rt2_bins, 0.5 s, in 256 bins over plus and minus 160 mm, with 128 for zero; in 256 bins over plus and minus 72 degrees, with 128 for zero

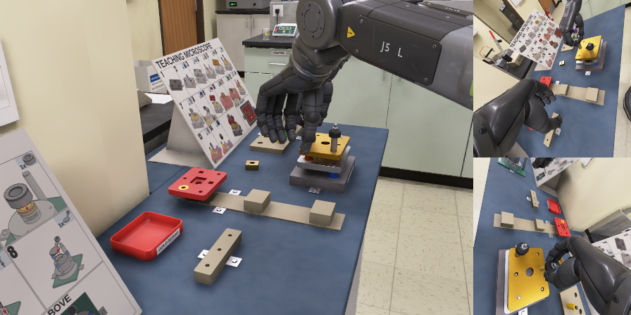R 459 -1 130, 0 0 -100, 60 80 0, 18, tips 14 29 124, 24 61 125, 6 62 125, -10 40 59, -21 40 53. L 419 299 201, 0 0 -100, -71 71 0, 36, tips 15 -21 124, 21 -72 125, 4 -72 125, -12 -73 122, -27 -75 109. Base. Camera 265 906 439, 36 -85 -40, -92 -38 -2

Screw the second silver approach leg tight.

0 129 128 128 128 129 39 246 128 128 128 128 128 128 128 128 128 128 129 127 128 128 127 128 128 128 128 128 128 160 128 128 128 128 128 128 128 128 128 128 128 128 128 128 128 128 128 128
